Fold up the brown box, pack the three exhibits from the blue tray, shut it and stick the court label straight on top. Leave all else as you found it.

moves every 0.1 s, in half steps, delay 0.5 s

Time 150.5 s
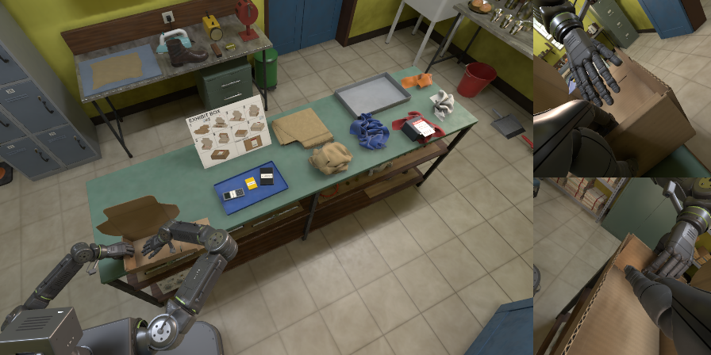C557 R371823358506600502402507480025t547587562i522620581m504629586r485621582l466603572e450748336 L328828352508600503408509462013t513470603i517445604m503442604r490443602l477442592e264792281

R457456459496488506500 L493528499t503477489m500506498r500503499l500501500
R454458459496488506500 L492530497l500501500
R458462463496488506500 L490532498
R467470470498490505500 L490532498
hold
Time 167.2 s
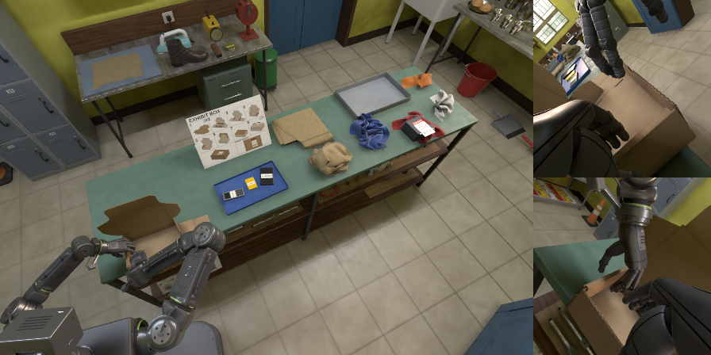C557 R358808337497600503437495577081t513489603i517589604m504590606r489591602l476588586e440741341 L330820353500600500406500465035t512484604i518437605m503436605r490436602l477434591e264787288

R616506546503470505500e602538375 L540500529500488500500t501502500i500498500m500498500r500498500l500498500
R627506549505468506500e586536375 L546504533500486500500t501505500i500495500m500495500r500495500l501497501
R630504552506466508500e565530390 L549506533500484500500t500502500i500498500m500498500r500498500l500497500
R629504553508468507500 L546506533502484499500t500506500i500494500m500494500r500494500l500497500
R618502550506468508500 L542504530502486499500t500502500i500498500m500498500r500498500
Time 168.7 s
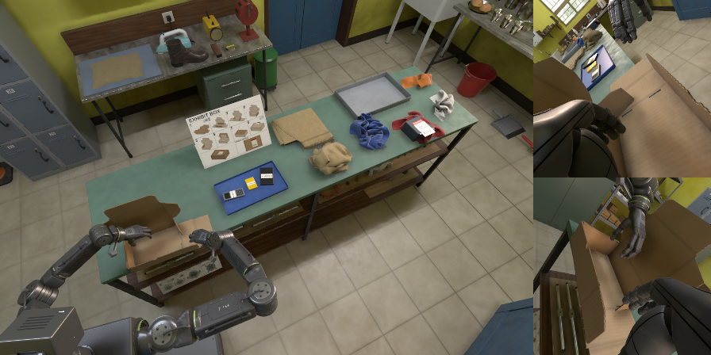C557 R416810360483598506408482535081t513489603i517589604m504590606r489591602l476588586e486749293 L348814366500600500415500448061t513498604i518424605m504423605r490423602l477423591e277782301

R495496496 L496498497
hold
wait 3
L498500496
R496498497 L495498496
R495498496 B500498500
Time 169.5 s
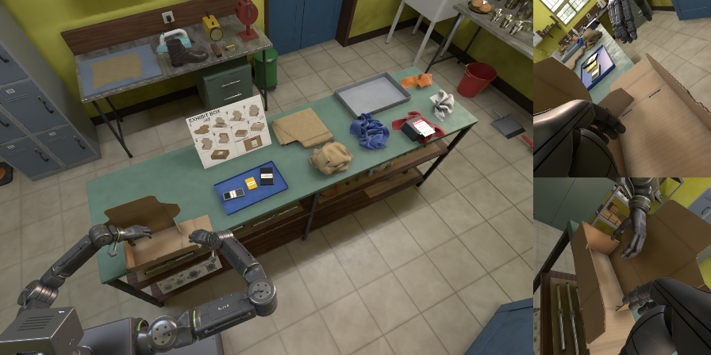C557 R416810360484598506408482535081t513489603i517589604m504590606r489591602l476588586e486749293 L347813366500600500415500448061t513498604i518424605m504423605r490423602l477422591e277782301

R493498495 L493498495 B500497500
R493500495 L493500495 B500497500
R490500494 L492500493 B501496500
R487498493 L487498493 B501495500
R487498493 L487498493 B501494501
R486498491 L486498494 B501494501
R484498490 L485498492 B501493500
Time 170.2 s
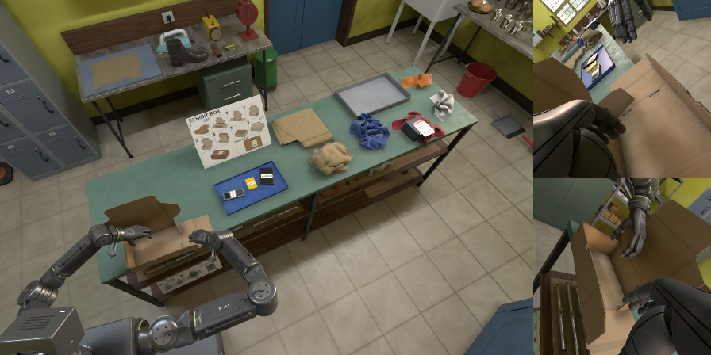C557 R416810359484598506408482535081t513489603i517589604m504590606r489591602l476588586e487749293 L347813366500600500415500448061t513498604i518424605m504423605r490423602l477422591e277782301

R481498489 L482498491 B501492500
R479498490 L481498489 B501491500
R478498489 L478498489 B501491500
R476498488 L477500490 B501490501
R475498486 L474500489 B501490501
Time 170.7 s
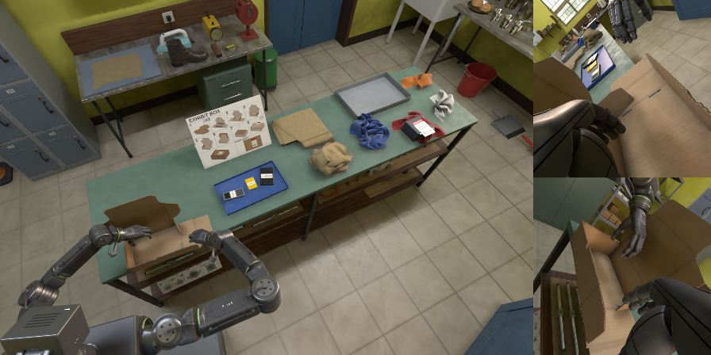C557 R416810360484598506408482535081t513489603i517589604m504590606r489591602l476588586e489749295 L348813366500600500415500448061t513498604i518424605m504423605r490423602l477422591e278782301

R475498486 L473500487 B501489500
R473498487 L472498485 B501488500
R472498485 L472498485 B502487501
R469498484 L470498486 B502487501
R468498485 L469500487500502500500 B502487501
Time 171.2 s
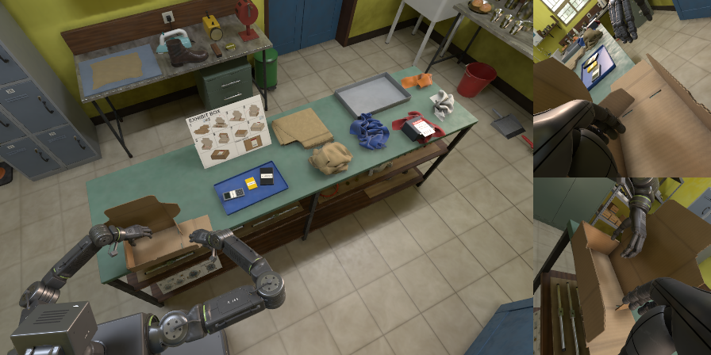C557 R416810360484598506408483535081t513489603i517589604m504590606r489591602l476588586e493749299 L348813366500600500415500447061t513498604i518424605m504423605r490423602l477422591e279782300

R467498483 L468500485 B501486501
R467498483 L467498483 B501486500
R467498483 L467498483 B502485500
R466498482 L467498483 B502485501
R464500483 L465500484 B502484501
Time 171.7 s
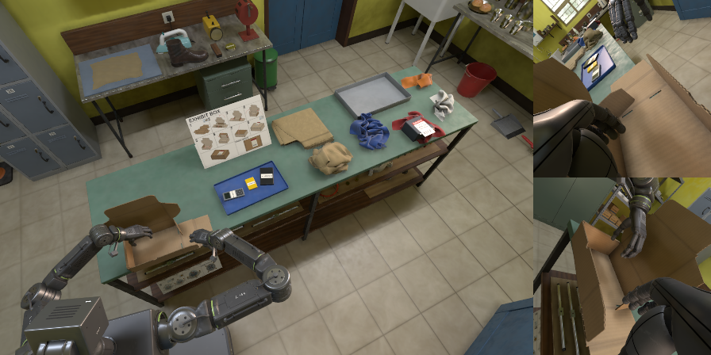C557 R417810360484598506408483535081t513489603i517589604m504590606r489591602l476588586e499749304 L348813366500600500415500447061t513498604i518424605m504423605r490423602l477422591e281782299

R463498481 L464500483 B502484501
R463498481500502500500e486494530 L462498483 B502484501
R463498481e483492533 L462498483 B502484500
R461498482e481490532 L461498482 B502483500
R461498482 L461500482 B502483501
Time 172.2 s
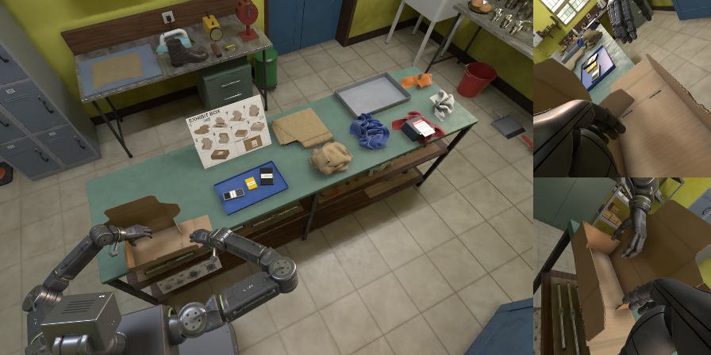C557 R417810360484598506408483535081t513489603i517589604m504590606r489591602l476588586e504748311 L348813366500600500415500448061t513498604i518424605m504423605r490423602l477422591e283782297

R461498482 L462500483 B502483501
R460500480 L461500482 B502483501
R460498480 L461498482 B502483501
R460498480 L461498482 B502483501
R460498480 L461498482500502500500 B502483501
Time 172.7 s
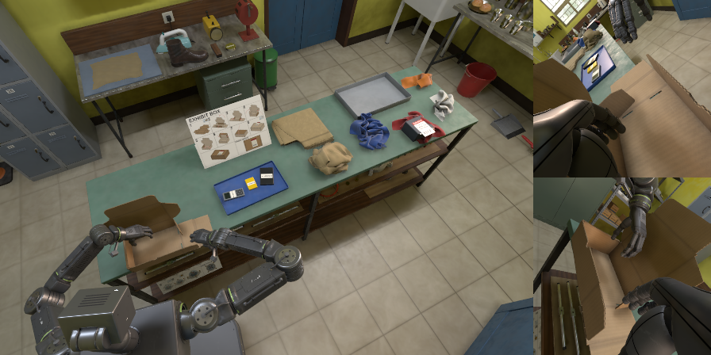C557 R417810360484599506408483535081t513489603i517589604m504590606r489591602l476588586e510747320 L349813366500600500415500448061t513498604i518424605m504423605r490423602l477422591e287781295

R460500480 L462500483 B502483501
R461500482 L461500482 B502483500
R463500481 L462500483 B502483500
R463498481 L462498483 B502483501
R463498481e471504531 L462498483 B502483501
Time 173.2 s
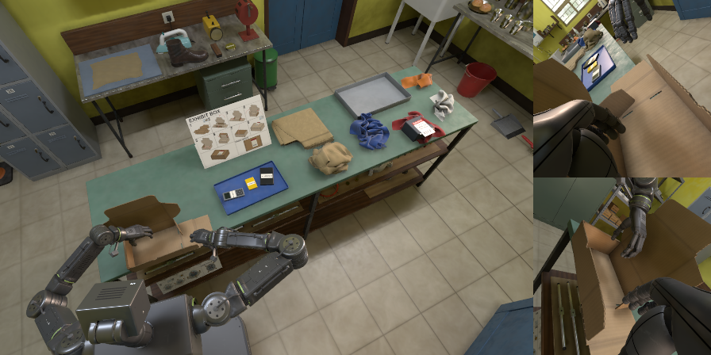C557 R417810360484599506408483535081t513489603i517589604m504590606r489591602l476588586e514747330 L349813366500600500415500447061t513498604i518424605m504423605r490423602l477422591e291780292

R463498481e471502531 L464500483 B502484501
R464498483 L464500483e485486479 B502484501
R464498483 L464500483 B502484501
R467500483500502500500 L465498484 B502485501
R467500483 L467498483 B502485500
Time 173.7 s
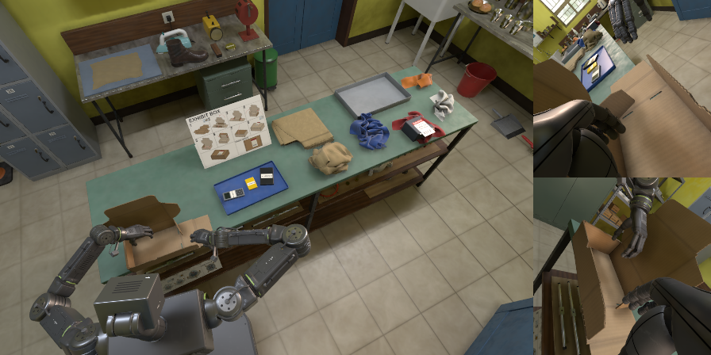C557 R418810360484599506408483535081t513489603i517589604m504590606r489591602l476588586e517749340 L349813367500600500415500448061t513498604i518424605m504423605r490423602l477422591e296778290

R467500483 L467498483 B502486500
R469498484 L469498484 B502486501
R469498484 L470500486 B502486501
R472498485 L472500485 B501487501
R472500485 L473500487 B501488500
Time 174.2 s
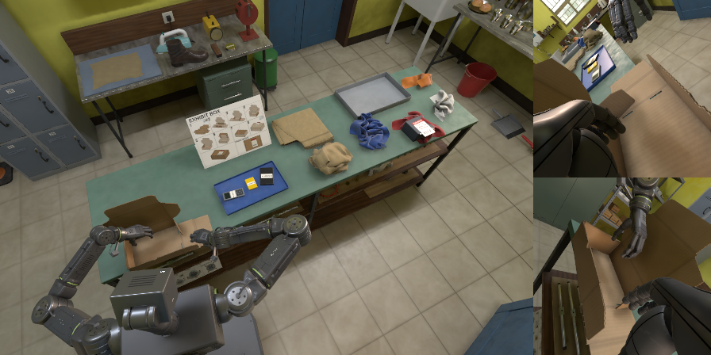C557 R418810360484599506408483535081t513489603i517589604m504590606r489591602l476588586e518750350 L349813366500600500415500448061t513498604i518424605m504423605r490423602l477422591e300776288

R474500484 L473498487500502500500 B501488500
R475498486 L474498489 B502489501
R477498490 L477498490 B502490501
R477498490 L478498489 B501490500
R480500488 L480500488 B501490500
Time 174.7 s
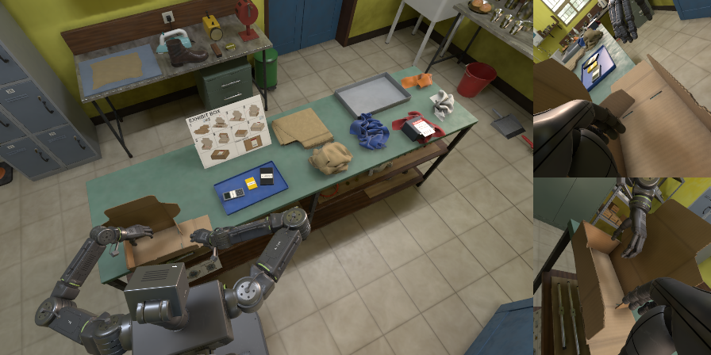C557 R418810360484599506408483535081t513489603i517589604m504590606r489591602l476588586e519752358 L349814366500600500415500447061t513498604i518424605m504423605r490423602l477422591e305774286

R482498487 L483498489 B501491501
R484498490 L484498490 B501492501
R485500492 L485500492 B501493500
R486500491 L485500492 B501494500
R486500491 L487498493 B500495500
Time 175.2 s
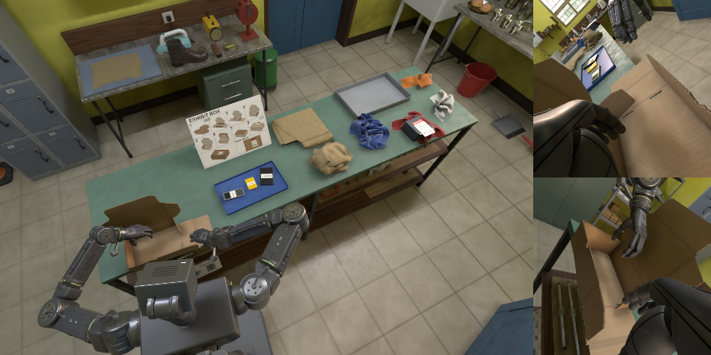C557 R417810360484599506408483535081t513489603i517589604m504590606r489591602l476588586e518754364 L349813367500600500415501448061t513498604i518424605m504423605r490423602l477422591e309773285

R489498492 L490498494 B500495500
R492498493 L492498493 B501496500
R495498494 L493498495 B501497500
B500497500
R496500497
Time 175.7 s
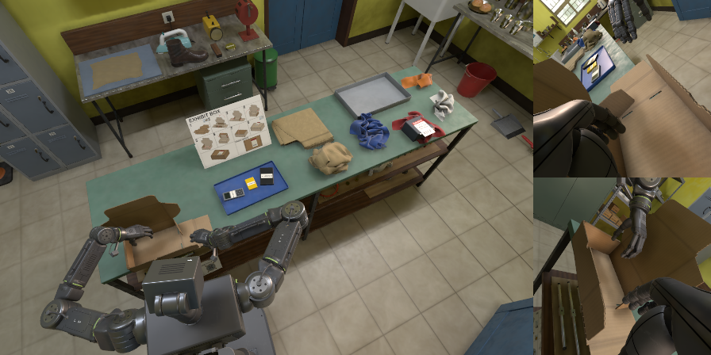C557 R417810360484599506408483535081t513489603i517589604m504590606r489591602l476588586e518756368 L349814366500600500415500448061t513498604i518424605m504423605r490423602l477422591e312772284

L501498497
hold
hold
hold
hold
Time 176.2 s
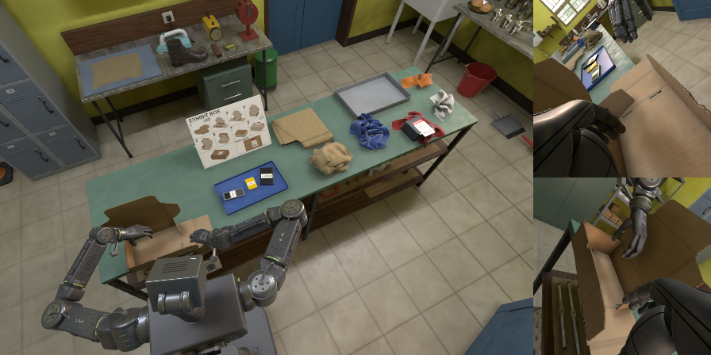C557 R417810360484599506408483535081t513489603i517589604m504590606r489591602l476588586e517757370 L349814366500600500415501448061t513498604i518424605m504423605r490423602l477422591e314771284

R502502495 L502502499m500501500r500501500
R500514478500504500500 L499526498t500502500i500497500m500498500r500498500l500498499
R500530460500510500500 L498552496i500498500
R499546454500514500500 L495572496t500504500i500495500m500496500r500496500l499496498
R498556456501514502500 L493578495t500502500i500498500m500498500r500498500l499497499
R499562467501514502500 L495578494t500504500i500496500m500496500r500496500l499495498
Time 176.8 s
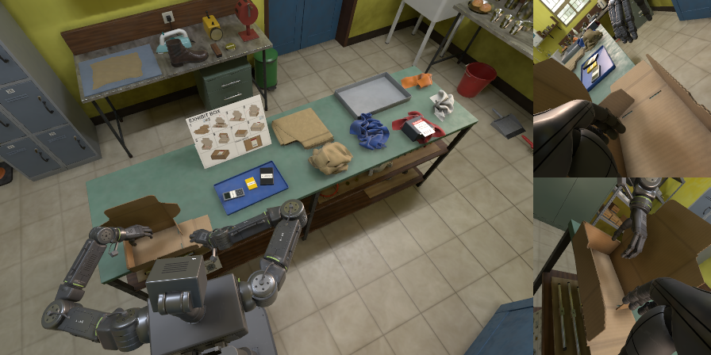C557 R417810360484599506408483535081t513489603i517589604m504590606r489591602l476588586e517757370 L349813366500600500415500448061t513498604i518424605m504423605r490423602l477422591e314771284

R499560476500514500500e480558488 L497572495499498503500t500501500i499500500m500499500r500499500l500498499
R500552487500510500500e486540491 L498556496
R500540496 L499538498t500496500i500503500m500503500r500503500l500502501
R501530502 L502524499t500494501m500502501r500504500l500502501
R502526504 L501518497500500500500t500485501i500507501m500504501r500504500l500503501
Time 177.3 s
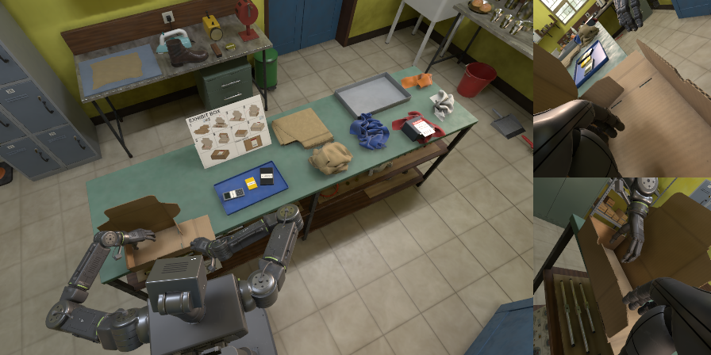C557 R416818352484599507411483542081t513489603i517589604m504590606r489591602l476588586e514766369 L347826366501600500415501448069t512501604i518420605m504420605r490420602l477421590e315775283

R499518512 L501520497t501476499i500512501m500507501
R496512522500498500500 L499522498t502471497i500514500m500509500
R491502543500492500500 L499524498t502469497i500515500
R484496560500484500500 Lt502475497m500509500
R475494569500468500500 Lt501487499i500510500m500502500
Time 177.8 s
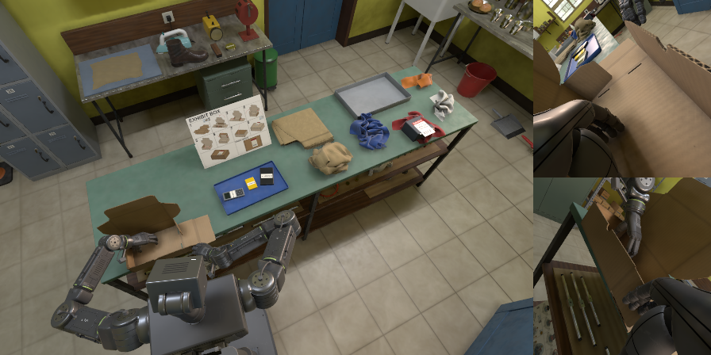C557 R416828351485598508413483546081t513489603i517589604m504590606r489591602l476588586e511775367 L347835366500600501415500447067t512500605i517421605m504420604r490421602l477420590e317779283

R467494571499450498500e474414533 Lt501495500i500507500m500499500
R460494566498432501500e441378544 Lt501500500i500505500m500496500
R453492558498420501500e389332546 Lt501502500i500503500e504508498
R447492554499416503500e321304529 Lt501503500i500501500m500497500
R440488554502418504500e289330501 Lt500504501m500497501
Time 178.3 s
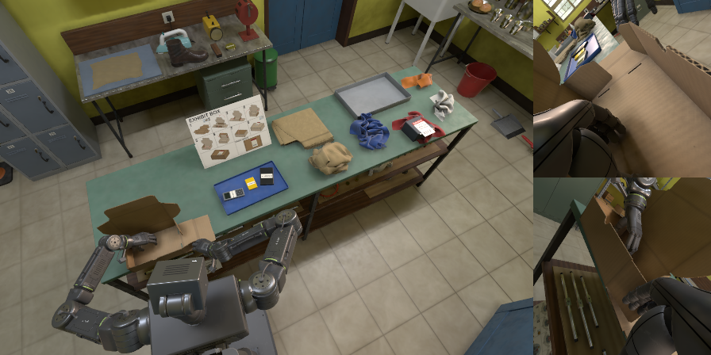C557 R415830358484598507410483541081t513489603i517589604m504590606r490590603l476588586e512773368 L347835366500600500415500447047t512487604i518425606m504430605r490423602l477422590e317779284

R435488540503426501500e312394480 L497524495t500505501i500499501
R432492517503438496500m499502499e358460474
R435498484500458496500e409502481 Lt500507500i500499500
R441502460500478496500m499502499e450516490 Lm500497500
R456504446i501502499e479520498 Li500498500
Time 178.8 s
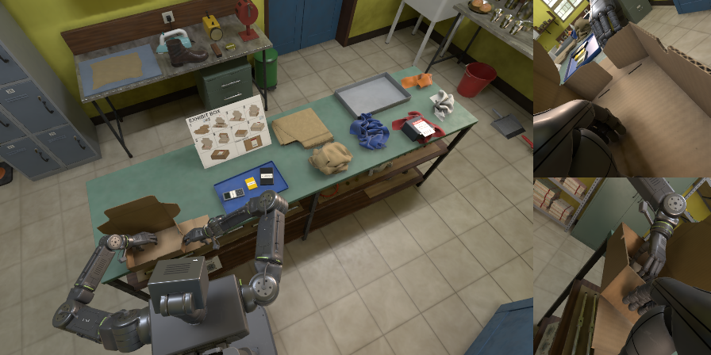C557 R405830369482598497402481489081t513489603i517589604m504588606r489590602l476588586e495746376 L347835366500600500415500447050t512490604i518426605m504427604r490423602l477422590e317779284

R470504446i501503499m500499500e494516501
R484504461501500502500
Ri501503499
R502502504 Lt500508501
R510504520e516510505
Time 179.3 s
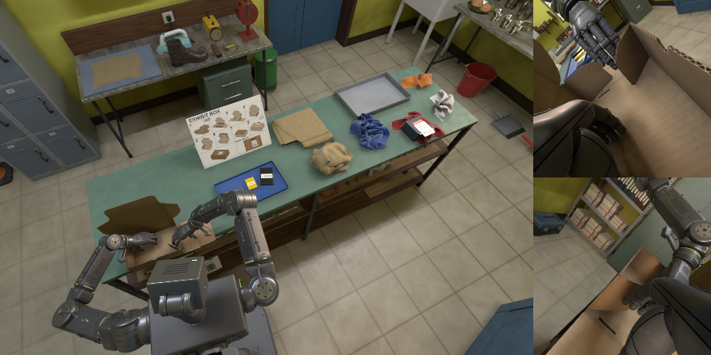C557 R392829369485599492412483456081t513489603i517587605m503590605r489590602l476588586e467735373 L347835366500600500415500447050t513490604i518426605m504427605r490423602l477422590e317779284

R533502533e539512511
R557500540500504500500e569512516 Lt500508500
R584498536499520503500i501499500
R597498527496536506500i501498500
R597502509493556517500i500499501
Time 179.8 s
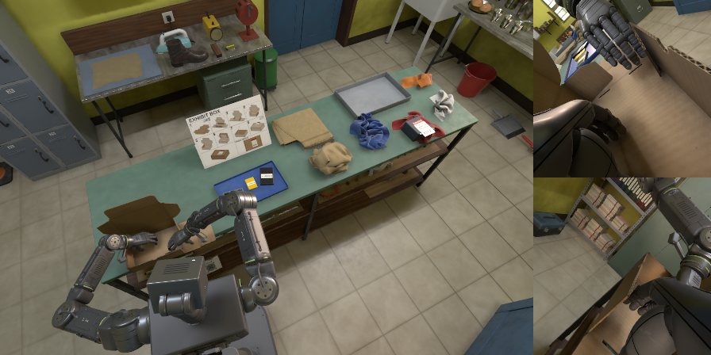C557 R390829364484598492412482456081t513489603i517590604m503589605r489590602l476588586e467738373 L347835366500600500415500447051t513489604i518426605m504425605r490423602l477422590e317779284

R587508494492568529500
R573516480494572537500
R563522479499572541500e695696397
R557526480505570540500e657698363
R551528481510568542500e621680341
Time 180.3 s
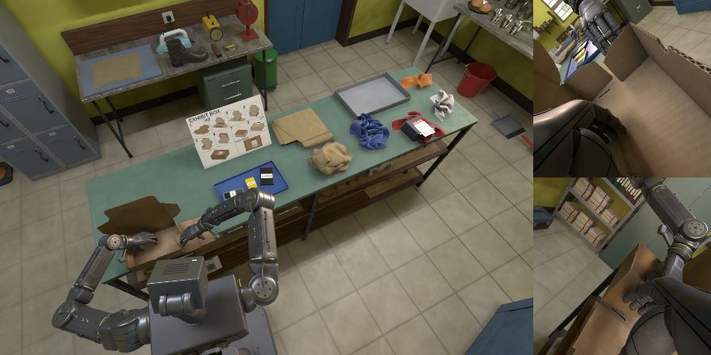C557 R404829371480598494407479468081t513490603i519589604m503589605r489590602l476588586e483740376 L347835366500600500415500447051t513489604i518426606m504424605r490423602l477422590e317779284

R546532481515566542500e585658333
R541536479519568546500e553644324
R537542476525574548500e519630324
R535550475532576549500e488614342
R532556475535574547500
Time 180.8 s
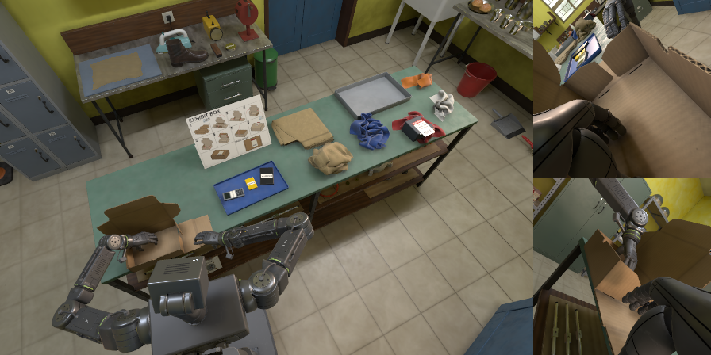C557 R418832366454589508413454516081t513490603i518589604m503589605r489590602l476588586e523771363 L347835366500600500415500447052t512490604i518427606m504424605r490423602l477422590e317779284

R524558476536562540500
R513558482528546528500
R504548487520528517500
hold
hold
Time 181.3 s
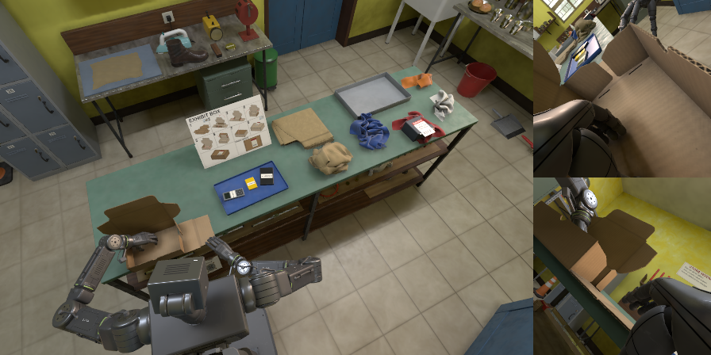C557 R427840364444566549449425542081t513489603i518589604m503589605r489590602l476588586e534801329 L347835366500600500415500447052t512490604i517427606m504424605r490423602l477422590e317779284

hold
hold
hold
hold
R496502502
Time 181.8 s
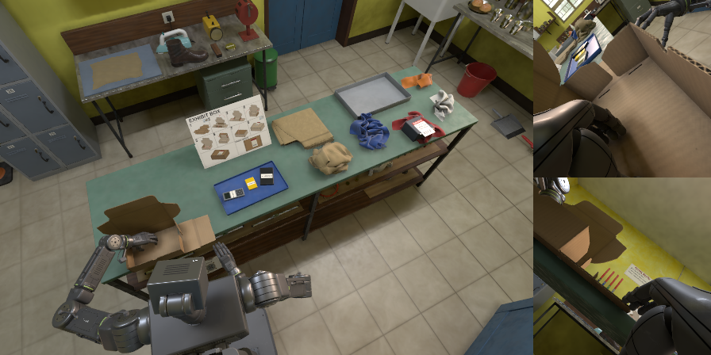C557 R430849362450547573474412538081t513490603i518589604m503589605r489590602l476588586e524813315 L347835366500600500415500447052t512490604i517427605m504424605r490423602l477422590e317779284

R497504504
hold
R497502504
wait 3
R495514503
R493526508
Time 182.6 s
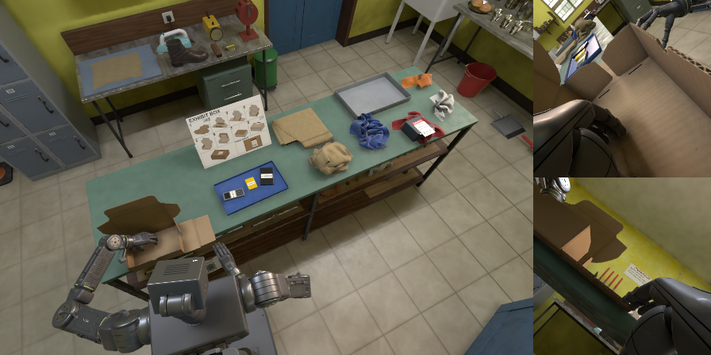C557 R430849362451547573474412539081t513490603i518589604m503589605r489590602l476588586e523813315 L347835366500600500415500447052t512490604i517427605m504424605r490423602l477422590e317779284

R487528523
R483520536
R483510540
R485500537497500499500
R493480526496498497500
R499458516494494496500
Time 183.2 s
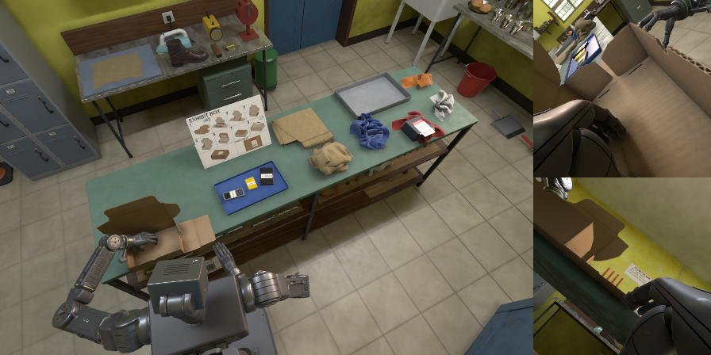C557 R429852363450547573474412539081t513490603i518589604m503589605r489590602l476588586e522814315 L347835366500600500415500447052t512490604i517427605m504424605r490423602l477422590e317779284

R502436508492490493500
R500424504491484491500m500501500
R492418502491482491500
R485420501490482494500
R475422495489484497500m501501500
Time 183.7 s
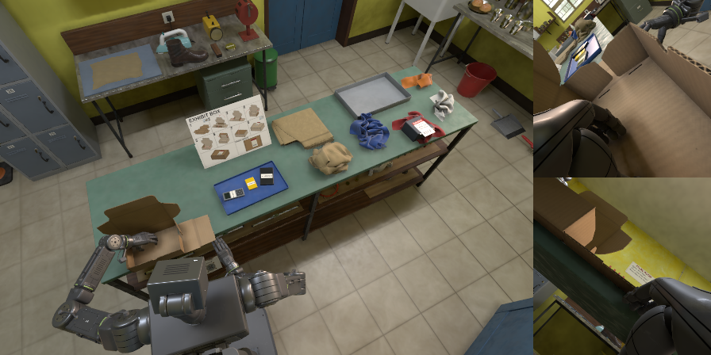C557 R427852370450548572473412540081t513490603i518589604m503589605r489590602l476588586e518815318 L347835366500600500415500447052t512490604i517427605m504424605r490423602l477422590e317779284

R465426489488486499500e508486520
R456428484488494499500e491498518
R451432483487500500500
R444438484484506504500i500502499
R437448483481510507500
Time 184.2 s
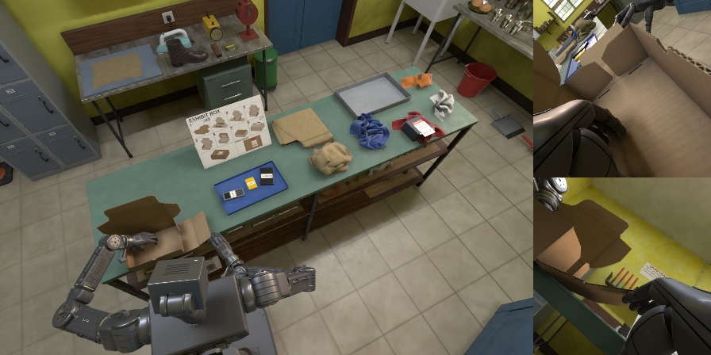C557 R426836370446556563464417543081t513490603i518589604m503589605r489590602l476588586e528808321 L347835366500600500415500447052t512490604i517427605m504424605r490423602l477422590e317779284

R430462482477514512500i500503499
R423476481472516516500
R418486484467518519500i501505498e398546481
R416490485463518524500i501504499e394540478
R416494494460520523500e391534477
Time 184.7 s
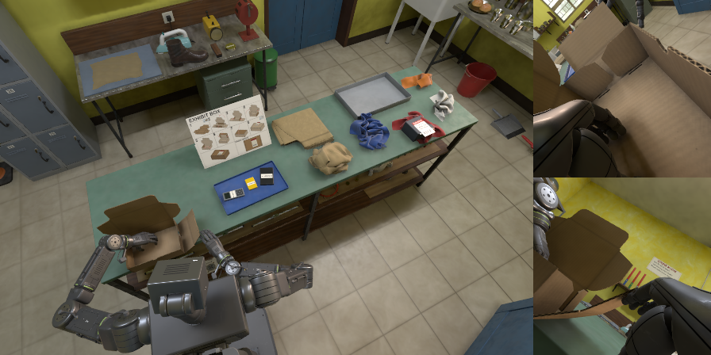C557 R416822367444561556464422550081t513489603i517587605m504590605r489590602l476588586e525809325 L347835366500600500415500447052t512490604i517427605m504424605r490423602l477422590e317779284

R417498500461518520500i503503499e394526478
R428502508471512506500e411512494
R443502511484502490500i504501500
R455506512488494472500i504499501
R459510508484488461500i505498501
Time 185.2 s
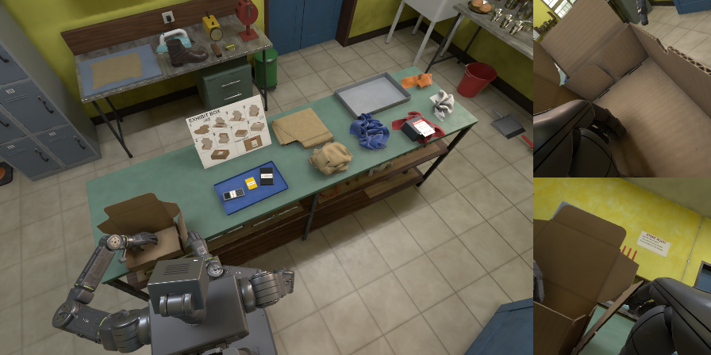C557 R401817363442565549483432571081t513489603i514589604m504590605r489590602l476588586e506818321 L347835366500600500415500447052t512490604i517427605m504424605r490423602l477422590e317779284

R460516505472482467500i505497502
R458520501464480478500i506495503
R454526499468482481500i509491504m500499500
R452526493479482477500i510488506
R459524490498476470500i512483508
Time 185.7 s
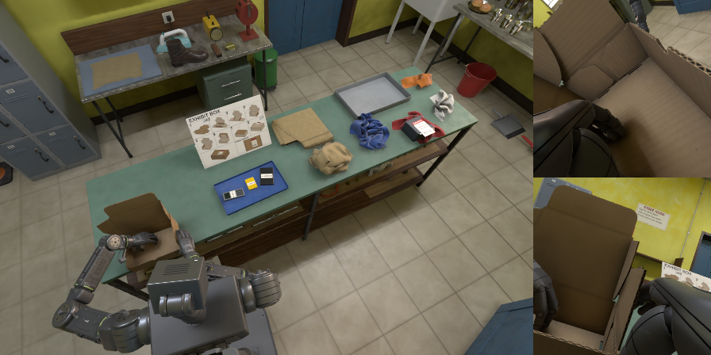C557 R388818364446574540486445583081t513489603i515593602m504590605r489590602l476588586e488821321 L347835366500600500415500447052t512490604i517427605m504424605r490423602l477422590e317779284

R469526489514468461500i513479510m502497501e481480546
R479528490523460457500i513476510e497476555
R487526493524456459500i507478507m504494502
R497528499519460468500i503487503m504492503r501499500
R505536502510464477500i501490502m503492502
